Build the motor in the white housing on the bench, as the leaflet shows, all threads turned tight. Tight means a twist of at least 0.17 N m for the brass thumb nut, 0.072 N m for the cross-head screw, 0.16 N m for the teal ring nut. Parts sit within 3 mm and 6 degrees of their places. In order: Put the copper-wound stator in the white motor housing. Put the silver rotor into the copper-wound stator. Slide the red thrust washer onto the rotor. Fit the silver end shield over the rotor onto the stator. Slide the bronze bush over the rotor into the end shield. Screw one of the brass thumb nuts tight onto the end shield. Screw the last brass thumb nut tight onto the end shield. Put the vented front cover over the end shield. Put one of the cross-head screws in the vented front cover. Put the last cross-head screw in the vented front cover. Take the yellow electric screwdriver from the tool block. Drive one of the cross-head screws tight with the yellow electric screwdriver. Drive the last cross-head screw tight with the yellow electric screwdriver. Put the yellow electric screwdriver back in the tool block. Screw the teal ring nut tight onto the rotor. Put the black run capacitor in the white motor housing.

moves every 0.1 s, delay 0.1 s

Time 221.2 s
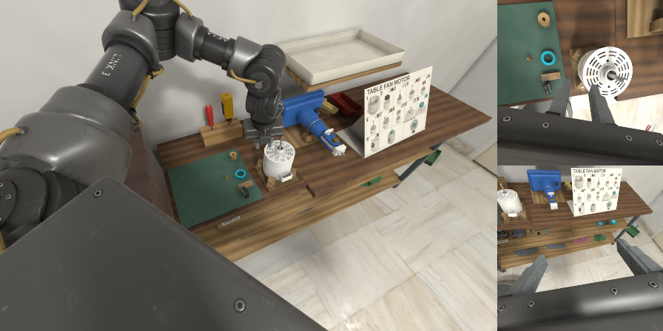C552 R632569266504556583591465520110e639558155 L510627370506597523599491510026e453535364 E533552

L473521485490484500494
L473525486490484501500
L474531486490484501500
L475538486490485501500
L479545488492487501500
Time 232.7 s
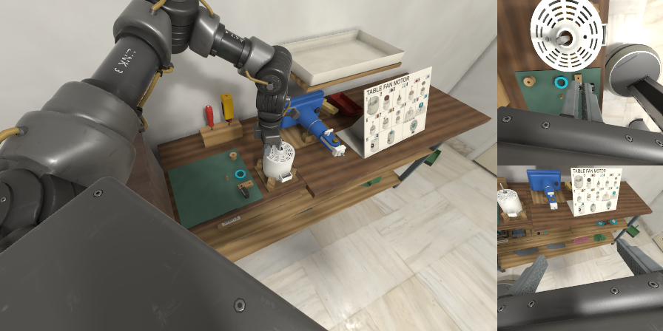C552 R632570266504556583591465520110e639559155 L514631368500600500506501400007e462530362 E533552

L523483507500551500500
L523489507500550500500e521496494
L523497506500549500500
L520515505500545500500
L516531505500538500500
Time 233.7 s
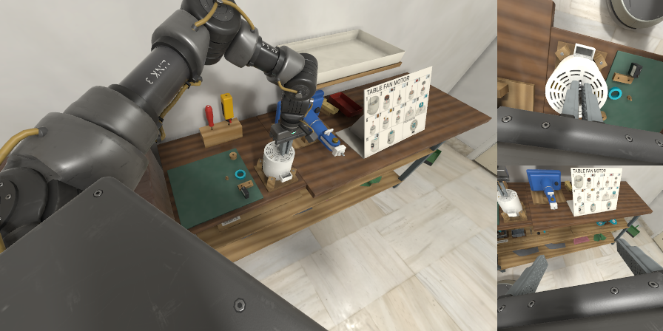C552 R632570266504556583591465520110e639559155 L530638372499600500409499459007e479535358 E533552

hold
hold
L501503500
L501505500
L500505499
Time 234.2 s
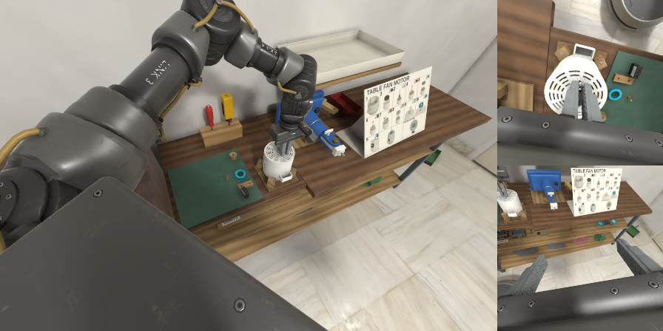C552 R632570266504556583591465520110e639559155 L530638372500600500409500459007e479535358 E533552

L499503500
L499501499
L500501499
L501500500
hold
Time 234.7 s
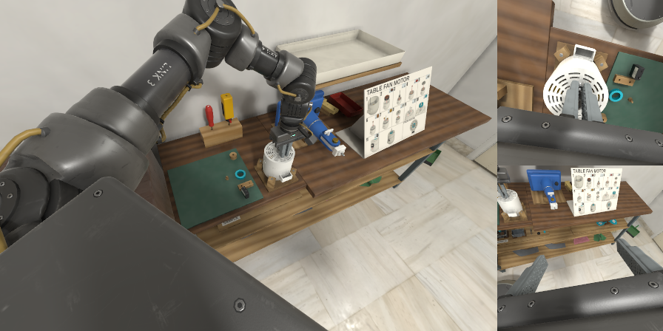C552 R632570266504556583591465520110e639559155 L530640371500600500409500459007e480536358 E533552

L500500501
L499501500
L499502500
L499503500
L500503500
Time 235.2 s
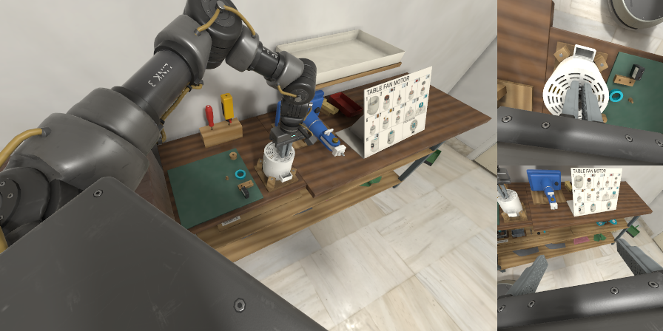C552 R632570266504556583591465520110e639559155 L530640372500600500409500459007e480536358 E533552

hold
hold
L500500500500501500510
L500500500500501500509
hold
hold
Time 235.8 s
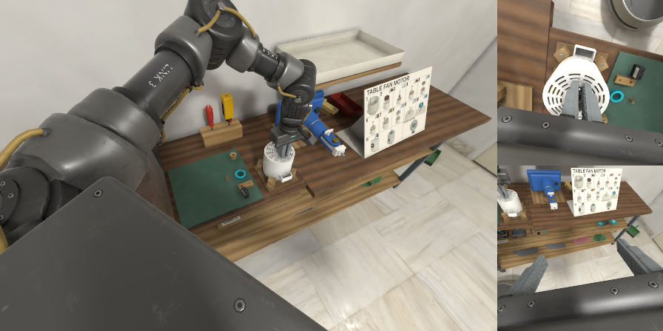C552 R632570266504556583591465520110e639559155 L530641372500600500409500459011e480537358 E533552

L500493500
L499479500500499500500
L498462501500496499500
L496449504500491499500
L490444508500481499500
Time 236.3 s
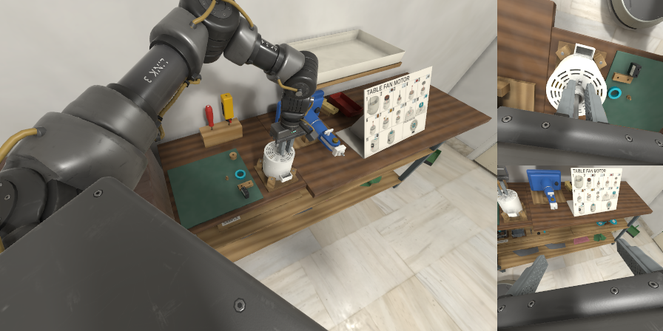C552 R632570266504556583591465520110e639559155 L530634372500600500409500458016e478532358 E533552

L484447514500469498500
L478458519500458497500
L476471523500452496500
L474485524499449496540
L474494524499448496540
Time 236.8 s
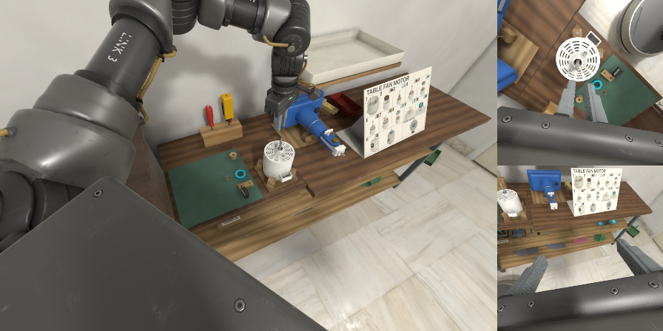C552 R632570266504556583591465520110e639559155 L522611379504600502444504417016e464521359 E533552

L474499525498447495540e470510507
L475502524498447495538e472511506
L474503524497448494500e471511505
L474503523496448494500
L474503524496448494500
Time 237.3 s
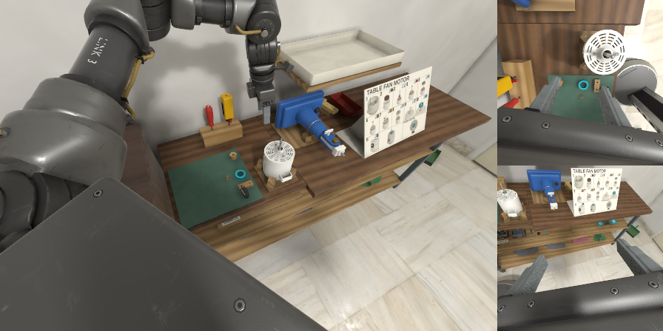C552 R632570266504556583591465520110e639559155 L510610390510599504528501404064e450525362 E533552

L474503524495449494500
L474503524494448494500
L474503524494448493500
L475503523493448493500
L475503524493449493500
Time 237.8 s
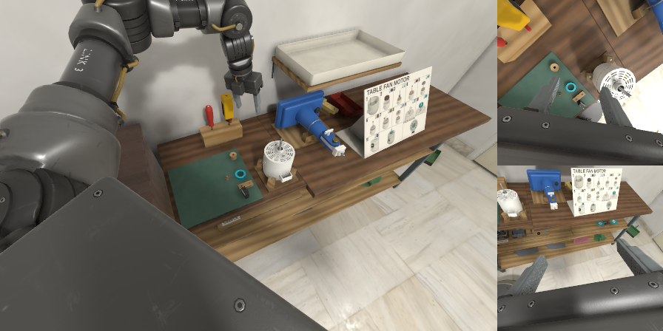C552 R632570266504556583591465520110e639559155 L497611402516599506591488461064e437532363 E533552

L474503524492449493500
L474503524492449492500
L474503524491449492500e486510499
L474503524490449492500e489509499
L475502524489449491500e491508499
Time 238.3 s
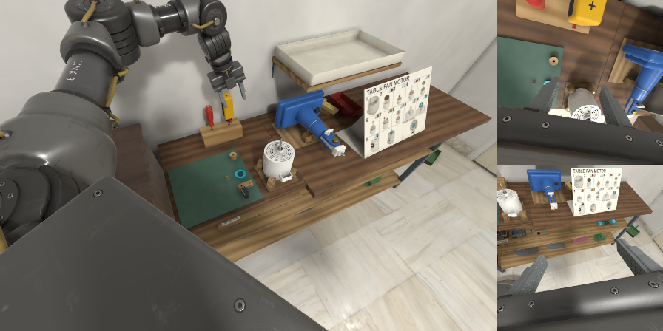C552 R632570266504556583591465520110e639559155 L485613414522597509586477545064e429539363 E533552

L475503523489450491500
L474504524489450491500
L474507524488450491500
L474513524487451491500
L475521523487451490500
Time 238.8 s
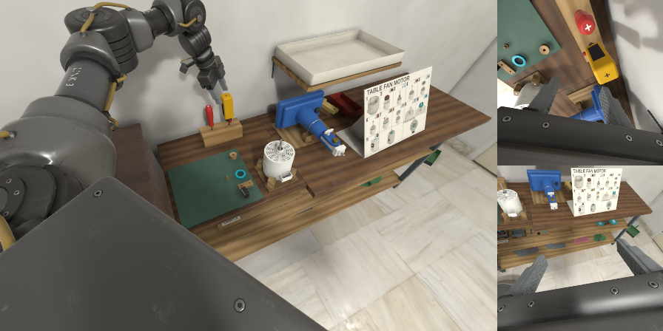C552 R632570266504556583591465520110e639558155 L472615426528595512518483597064e427544363 E533552

L480527520489459492500
L487529512493475495500
L494523506497488498500
L498512502
hold
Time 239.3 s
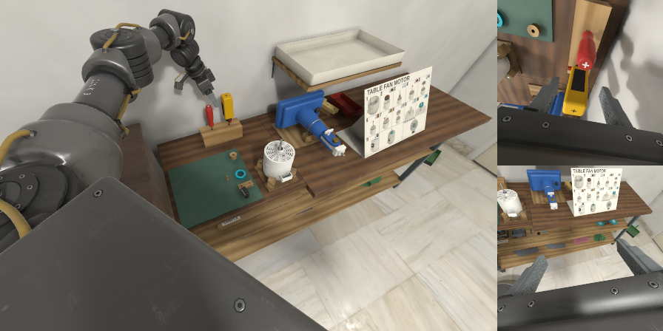C552 R632570266504556583591465520110e639558155 L464626433531594513461500592064e432552364 E533552

hold
hold
L507505503
L514511505
L519515507500500499500
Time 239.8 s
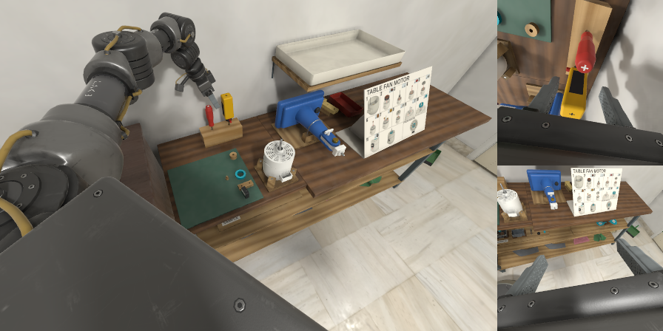C552 R632570266504556583591465520110e639558155 L464627434531594514461500592064e433553365 E533552

L520516508
L521516508
L521515508501500500500
L518513508
L514511507
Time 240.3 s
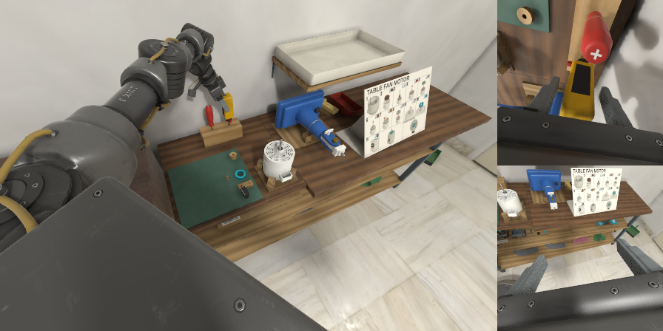C552 R632570266504556583591465520110e639558155 L474635437532594514461500592064e451559365 E533552

L509507504
hold
hold
L499500500501500500460
L499500500500500500460
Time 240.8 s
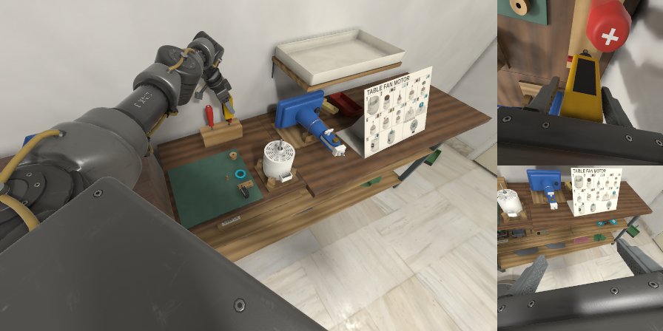C552 R632570266504556583591465520110e639558155 L478638439532594514461500592064e456562364 E533552

L500500500500500500460
L500500500500500500460
L501500500500500500460
L500500500500500500490
L500500500500500500490
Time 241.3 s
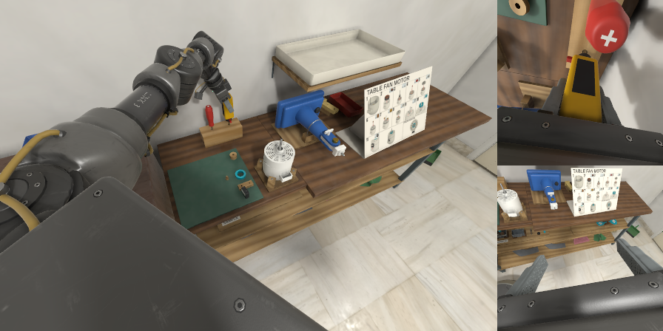C552 R632570266504556583591465520110e639558155 L478638439532594515460499592042e456562364 E533552

L500500500500500500490
hold
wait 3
L500485500
L500470500
L500450500
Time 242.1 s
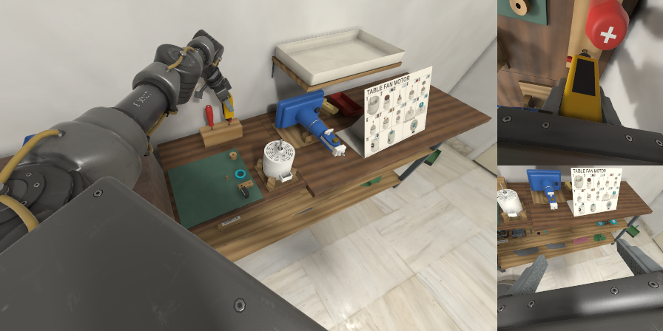C552 R632570266504556583591465520110e639558155 L478636439532594514460499592042e456561364 E533552

L501445498
L506454491500498500500e482468502
L512471485e466478501
L516482482500498500500
L517485480500498499500
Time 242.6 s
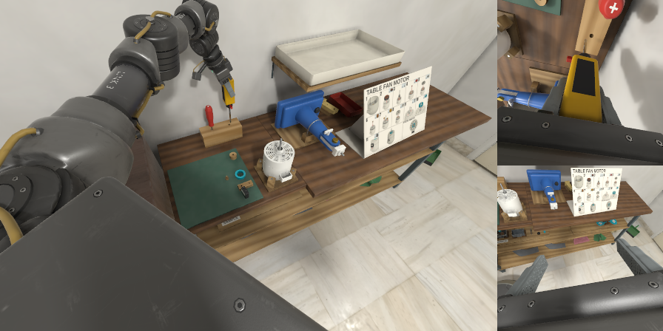C552 R632570266504556583591465520110e639559155 L481617436531594515459499591042e449547365 E533552

L525483473500496499500
L534482462500494499500e471492496
L541482456500494500500e482487497
L542483452499494500500e494482498
L543482454499494500500e504480499
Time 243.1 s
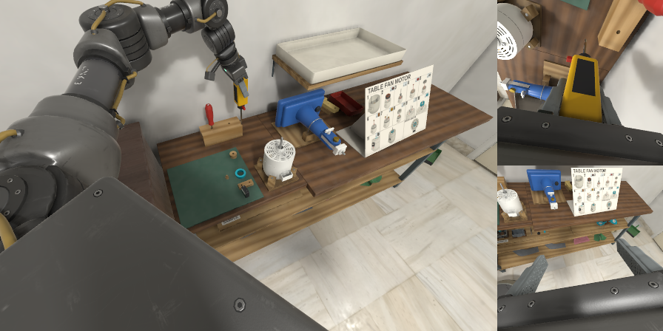C552 R632569266504556583591465520110e639558155 L495608420530594518451498587042e433543364 E533552

L540485454498494500500e510481499
L541484455499494500500e518479499
L540483455499494500500e521477498
L541483455499493500500e527475497
L538484457499494500500e529476496
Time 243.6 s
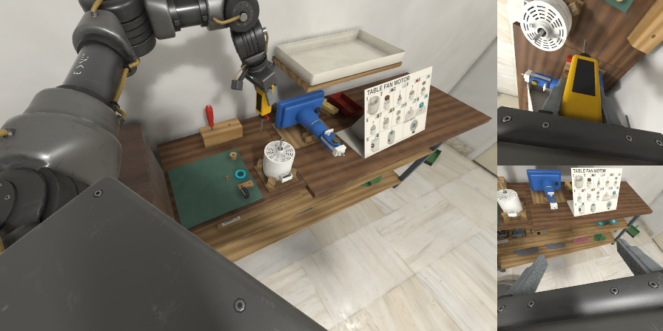C552 R632570266504556583591465520110e639559155 L515601398528594520442499581042e439534363 E533552

L530492467499495500500e525485497
L520500478e518495499
L509504490499498500500e509500500
hold
hold
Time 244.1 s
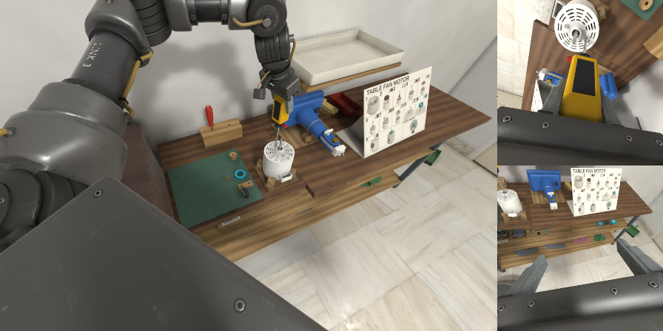C552 R632570266504556583591465520110e639559155 L526600386526594521437500577042e449528362 E533552

hold
hold
L500498499
hold
hold
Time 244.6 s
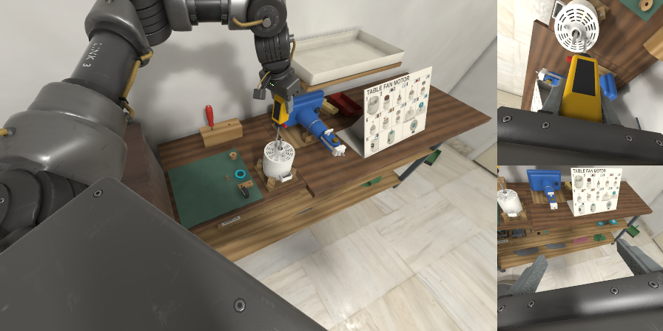C552 R632570266504556583591465520110e639559155 L526600386526594521437500577042e449528362 E533552

hold
hold
L500498499
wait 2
L499500499501500499500
L499502499
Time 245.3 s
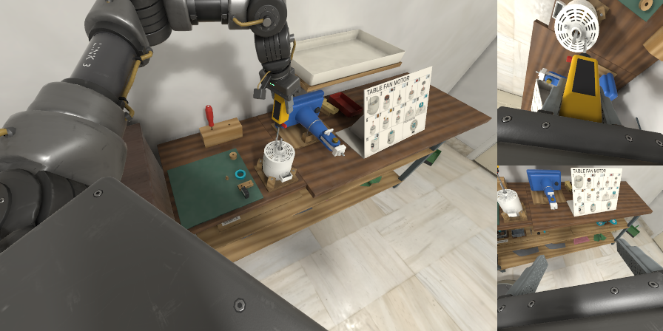C552 R632570266504556583591465520110e639559155 L526599386526594521437500577042e449528362 E533552

L499504499
L500504500
L500504500
L500504499
L499504499
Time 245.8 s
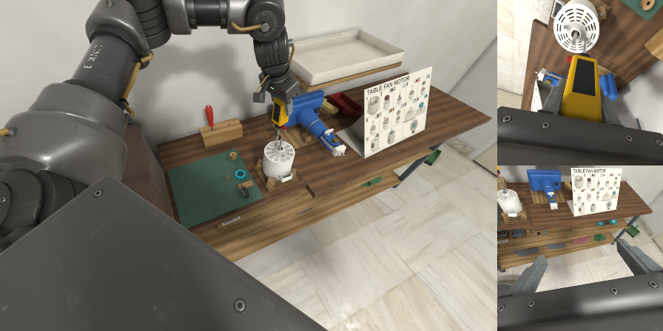C552 R632570266504556583591465520110e639559155 L526602386527594522437500577042e448529363 E533552

L499505499
L499506499
hold
L500506500
hold
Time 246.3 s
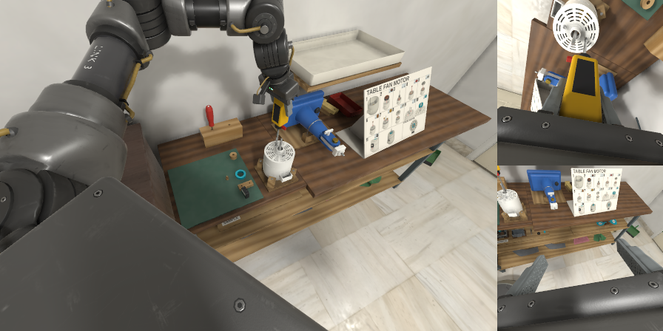C552 R632570266504556583591465520110e639559156 L526602387527593523437499577042e448530363 E533552

hold
hold
L500507500
hold
hold
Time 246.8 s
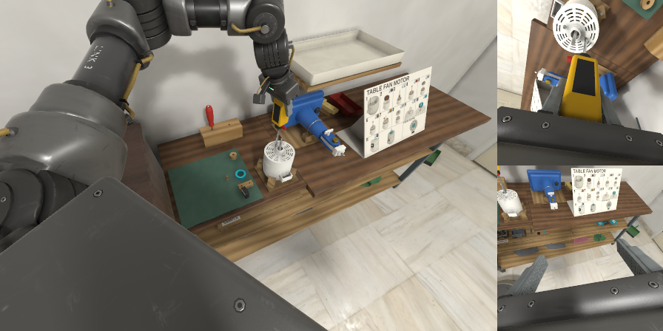C552 R632570266504556583591465520110e639559156 L527602387527593523437499577042e449530363 E533552

hold
hold
hold
hold
L499506500
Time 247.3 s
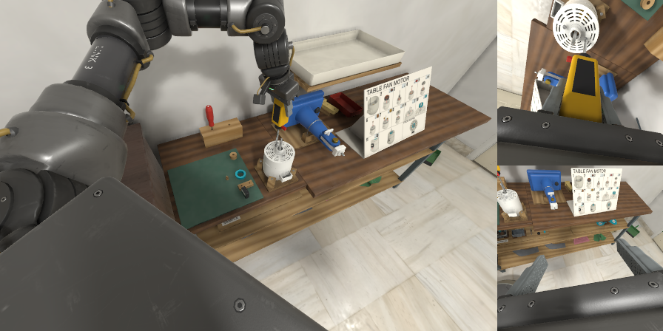C552 R632570266504556583591465520110e639559156 L527602387527594523437499577042e449530363 E533552

hold
hold
L500507500
hold
hold
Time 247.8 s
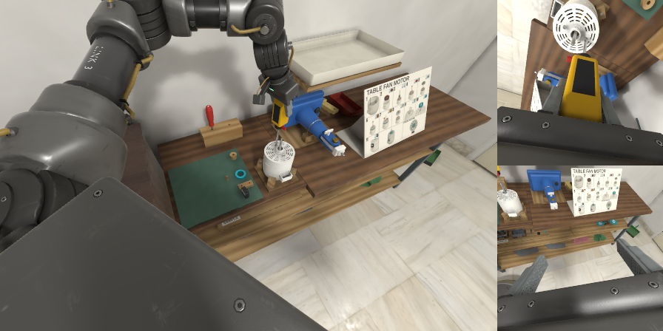C552 R632570266504556583591465520110e639559156 L527602387527593523437499577042e448530363 E533552

hold
hold
hold
hold
hold
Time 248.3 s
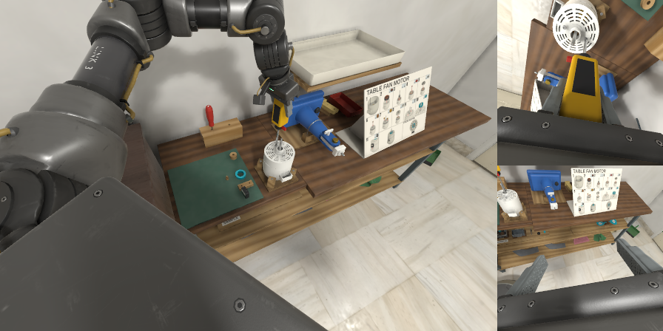C552 R632570266504556583591465520110e639559156 L527603387527593523437499577042e449530363 E533552

L500507500
hold
hold
hold
hold
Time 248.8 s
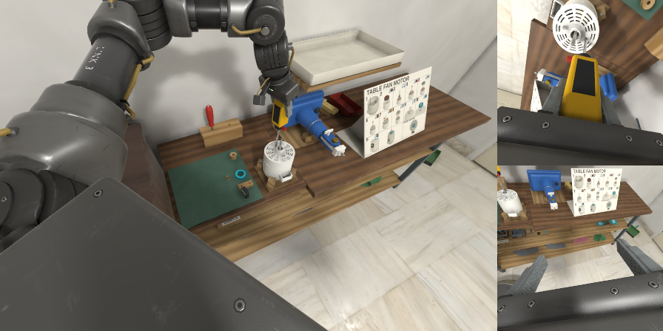C552 R632570266504556583591465520110e639559156 L527603387527593523437499577042e449530364 E533552

hold
hold
hold
hold
hold
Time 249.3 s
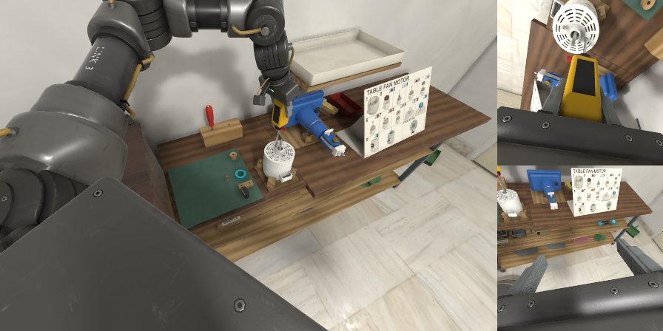C552 R632570266504556583591465520110e639559156 L527603387527594523437499577042e449530363 E533552

hold
hold
hold
hold
hold
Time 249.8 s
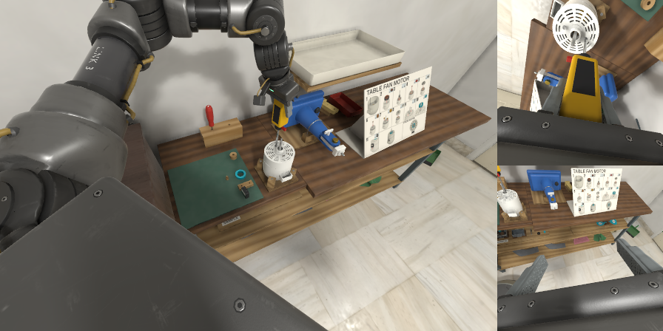C552 R632570266504556583591465520110e639559156 L527603387527594523436499577042e449530363 E533552

hold
hold
hold
hold
L500505499
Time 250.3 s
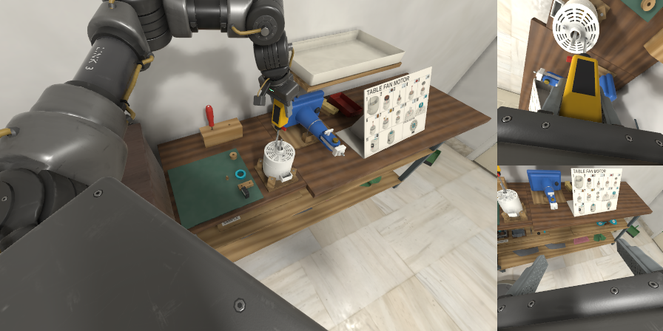C552 R632570266504556583591465520110e639559155 L526603387527593523435500576042e449530363 E533552

hold
L500504499
L500501499
L500499499
L500499500499499500500
L500498499499498500500
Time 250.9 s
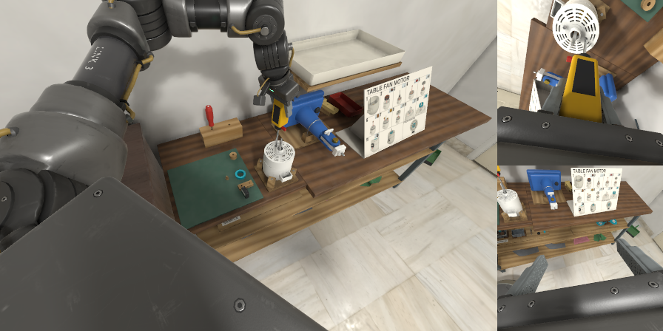C552 R632570266504556583591465520110e639559155 L526603386527594523436500576042e448530363 E533552

L500497499
L499493498
L496486497499502500500
L492482493500504500500e490487497
L487485485e485484496
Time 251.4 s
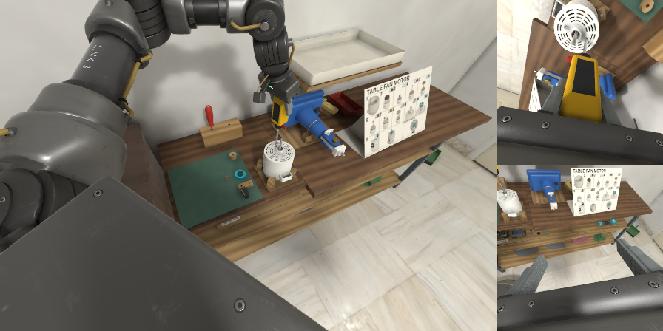C552 R632570266504556583591465520110e639559155 L525600386527594522435500576042e448529363 E533552

L488491476e488483495
L497495470e498487496
L509499470e511493498
L520501476499500500500e521497499
L523505485e523501500
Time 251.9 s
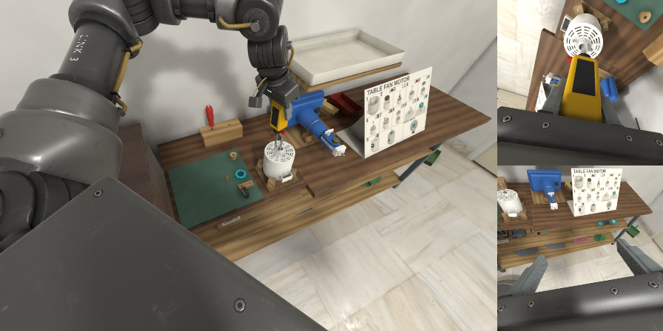C552 R632570266504556583591465520110e639559155 L525597374527594523437500578042e446523361 E533552

L521506497e521503500
L515504503e515503500
L507502504e508502500
Le503501500
hold
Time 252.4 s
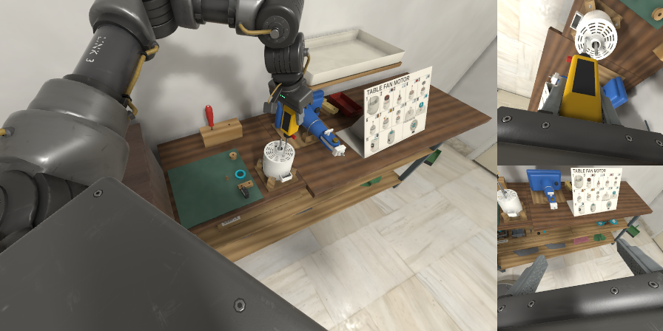C552 R632570266504556583591465520110e639559155 L532599373527594522437500577042e454524361 E533552

hold
L500500500
L500502500
L500504500
L500505500
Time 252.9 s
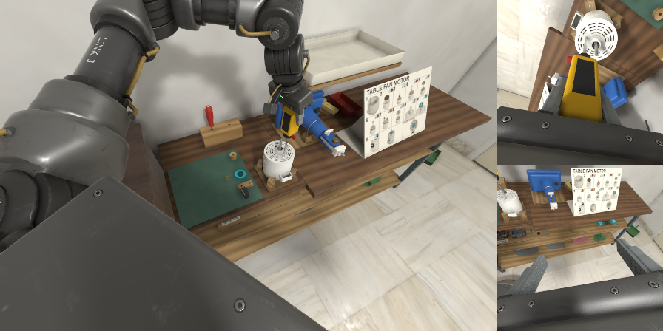C552 R632570266504556583591465520110e639559155 L532600373527594522437500578042e454524361 E533552

L500504500
L500504500
L500504499
L500505499
L500505499
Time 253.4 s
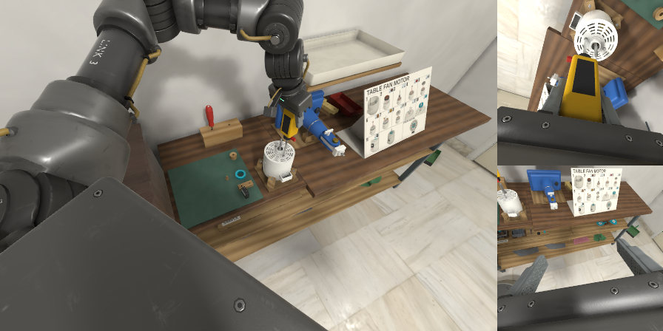C552 R632570266504556583591465520110e639559155 L532602373527594522437500577042e455526362 E533552

hold
hold
hold
L500506500
hold
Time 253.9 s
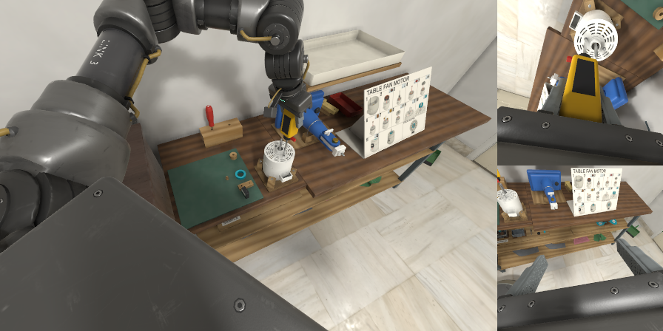C552 R632570266504556583591465520110e639559155 L533602373527594523437499577042e455526362 E533552

hold
hold
hold
hold
L500506500
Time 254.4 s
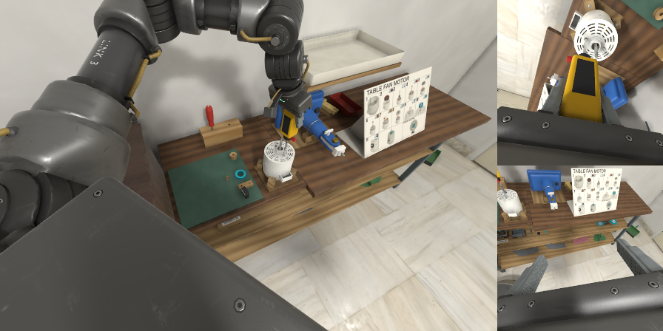C552 R632570266504556583591465520110e639559155 L533602373527594523437499577042e455526362 E533552

hold
hold
hold
L500506500
hold
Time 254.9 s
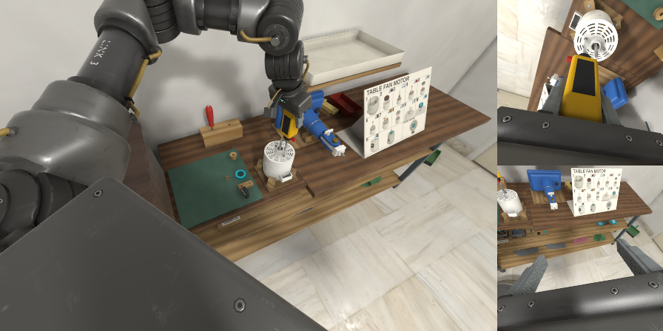C552 R632570266504556583591465520110e639559155 L533603373527594523437499577042e455526362 E533552

hold
L500506500
hold
hold
L500506500
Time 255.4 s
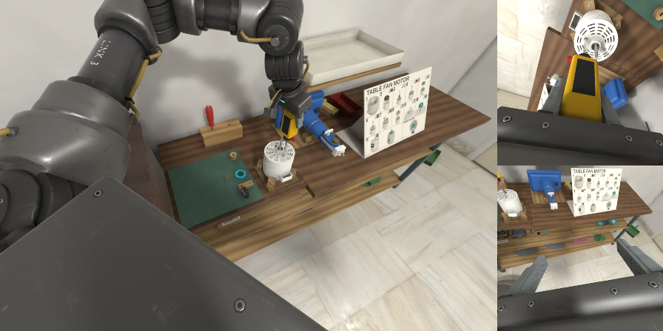C552 R632570266504556583591465520110e639559156 L533603373527594523437499577042e455526362 E533552

hold
hold
L500506500
hold
L500506500
